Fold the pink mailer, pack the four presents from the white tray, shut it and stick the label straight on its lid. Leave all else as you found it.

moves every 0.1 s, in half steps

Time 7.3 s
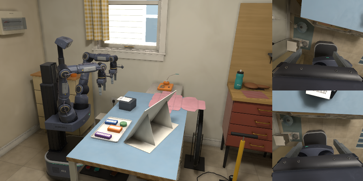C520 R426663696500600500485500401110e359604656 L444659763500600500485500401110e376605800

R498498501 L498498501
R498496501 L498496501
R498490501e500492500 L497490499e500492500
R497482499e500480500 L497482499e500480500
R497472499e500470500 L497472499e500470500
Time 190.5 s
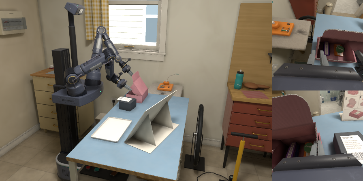C520 R490661713584545471464506407002e444576678 L494646767568570481473500404016e411541797

L489484505501504502500
L491484504501504502500
L491484504503504501500
L495478498508514503500
L499468487517530508500e463520541
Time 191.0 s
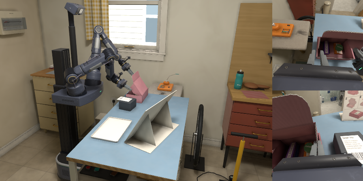C520 R490661713584545471464506407002e444576678 L492642768566572479467502406016e405540797

L505458482524542509500
L508450479529550511540
L510438469533560516500
L512432464537568518500
L514438463537570518500
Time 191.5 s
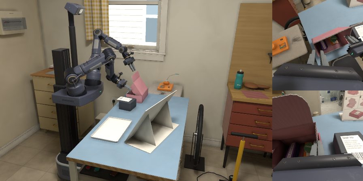C520 R490661713584545471464506407002e444576678 L495628763545585474427518434016e404550812

L516446462536568517500e570488475
L517466464530554513500e569484464
L518482463522542510500e572502480
L519494465519534509500e580526501
L520494462519534509500e584532502
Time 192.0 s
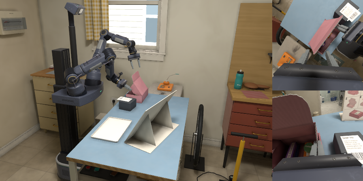C520 R490661713584545471464506407002e444576678 L501621754523595480404519479056e423551808

R499498494496494502500 L526498455522540510500e601542491
R501498487490482502500 L534504445527552512500e626552474
R501500482488478503500 L537518441530554513500
R499500487492486501500 L530548449524542509500
L514568467515524504500
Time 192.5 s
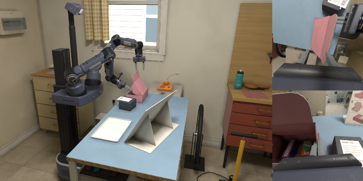C520 R490661710586545478476499403002e443573675 L509625741508600496403509522056e451563801

R497498499 L491548489
L470522502500502496500
R497498499 L461508507498500495500
L463514506498500495500e476494520
L469522505498500496500
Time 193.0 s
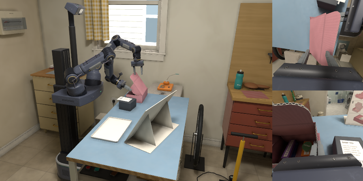C520 R490661711587545479477499403002e443573675 L504633741511599497404511526056e449562803

L474528505498500496500
L477530504498500496500
L482534504500500496500
L482540504
L484542503499500498500
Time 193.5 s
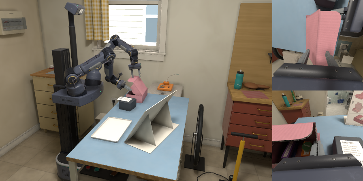C520 R490661711587544478477499403002e443574675 L500641742514599496404515526055e447562805

L491538500498500496500
L499532498
L507528497498500496500
L511522495
L509516496
